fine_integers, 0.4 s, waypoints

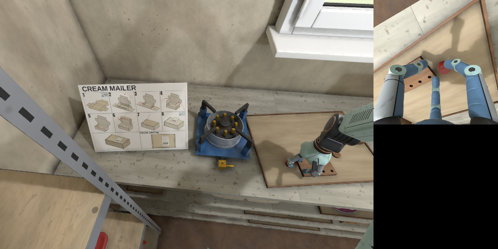R 463 -94 876, 0 0 -100, 63 78 0, 39, tips 0 -27 147, 24 14 147, -24 14 147. Base. Camera 40 234 1545, 56 20 -81, 33 -94 0
46325,-9431,87621,10485,29561,-8,3880,0,-2730,14700,2389,1399,14658,-2354,1366,14669,0,0,0

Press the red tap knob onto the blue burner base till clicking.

47774,-8022,88165,10487,29562,-5,4394,0,-3030,14700,2589,1499,14658,-2554,1466,14669,3,-11,0
